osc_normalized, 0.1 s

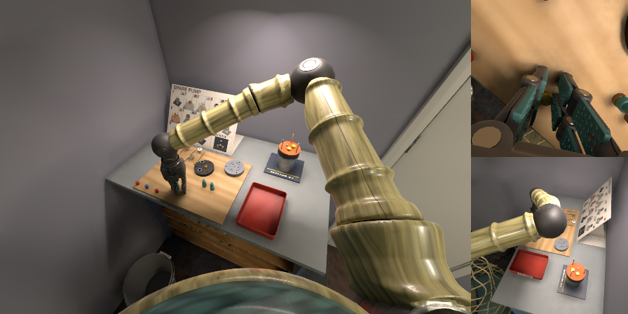R 637 103 912, 0 -1 -100, -4 -100 1, 17. Base. Head -13 43. Camera 131 -19 1522, 71 -16 -68, -23 -97 0

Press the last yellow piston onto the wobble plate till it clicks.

[0.000, 0.000, 0.000, 0.000, 0.000, 0.000, 0.83, 0.000, 0.000, 0.000, 0.000, 0.000]
